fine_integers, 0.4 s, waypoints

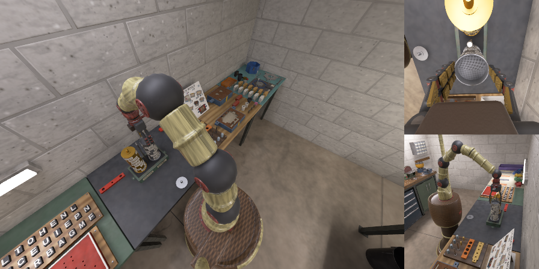R 625 -25 266, -1 0 -100, 100 0 -1, 79. Base. Camera 26 134 961, 40 -48 -79, -77 -64 0
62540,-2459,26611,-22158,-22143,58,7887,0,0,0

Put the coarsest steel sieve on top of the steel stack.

62566,-2453,26489,-22216,-22205,-4,9602,5,-31,-4
